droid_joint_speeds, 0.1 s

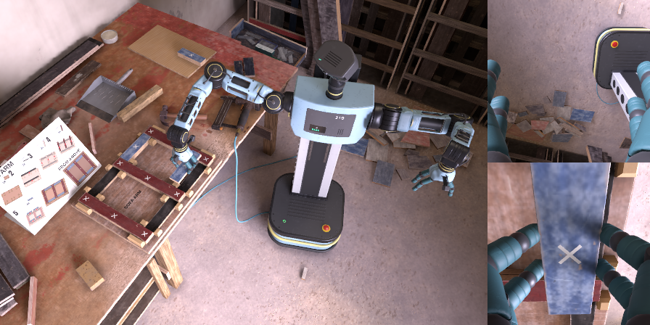R joints 46 112 -63 97 104 -75 -83, 299 -589 906, -2 1 -100, 34 94 0, 43, tips 19 -28 130, 19 30 131, -19 30 131, -19 -29 131. L joints -59 79 86 123 101 -116 115, 310 421 1043, 0 0 -100, 0 -100 0, 112, tips 19 66 131, 19 -66 131, -19 -66 131, -19 66 131. Torso joints 653. Base. Camera 1282 -118 2382, -57 -12 -81, -19 98 -1

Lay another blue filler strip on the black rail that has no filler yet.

[-0.09, -0.16, -0.09, 0.00, -0.06, 0.10, 0.09, 0.75, 0.000, 0.000, 0.000, 0.000, 0.000, 0.000, 0.000, 0.000, 0.000, 0.000, 0.000, 0.000, 0.00, -0.01, 0.00, 0.00, 0.00, 0.00, 0.00, 0.00, 0.000, 0.000, 0.000, 0.000, 0.000, 0.000, 0.000, 0.000, 0.000, 0.000, 0.000, 0.000, 0.000, 0.000, 0.000, 0.00]
